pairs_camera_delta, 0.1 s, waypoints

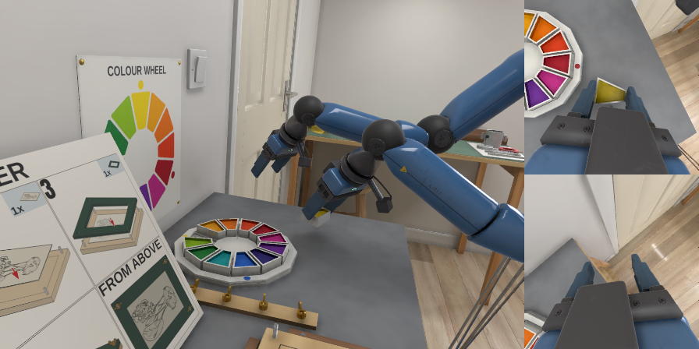R 13 -15 1055, -45 63 63, 72 -16 68, 70. L 126 76 824, -42 62 66, 78 -13 61, 55. Base. Camera 1182, 7 -95 -30

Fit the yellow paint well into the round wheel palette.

R: position x=+0 y=+0 z=+0 rotation rx=+0.2 ry=-0.7 rz=+0.6 | L: position x=-60 y=+1 z=-19 rotation rx=-1.2 ry=+12.6 rz=+4.0 grip=-11 | base forward=+0 left=+0 turn_left=+0.0
